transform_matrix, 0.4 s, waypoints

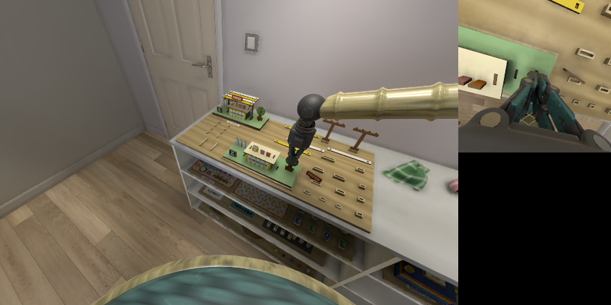R 669 -175 115, 1 0 -100, -41 -91 0, 5. Base. Head 9 44. Camera 131 12 630, 71 11 -69, 15 -99 0
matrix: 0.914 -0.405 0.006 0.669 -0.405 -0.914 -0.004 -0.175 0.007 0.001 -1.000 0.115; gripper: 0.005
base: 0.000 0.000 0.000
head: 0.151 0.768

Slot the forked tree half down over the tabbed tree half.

matrix: 0.914 -0.406 0.004 0.668 -0.406 -0.914 -0.002 -0.175 0.004 0.000 -1.000 0.098; gripper: 0.000
head: 0.153 0.768
